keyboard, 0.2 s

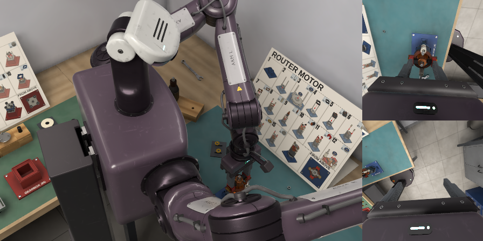R 384 810 319, 0 100 0, 39 0 -92, 110. L 166 1110 749, 3 100 2, -79 4 -62, 52. Base. Camera 1269, 0 75 66, 100 0 0

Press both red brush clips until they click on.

L> d1 x1
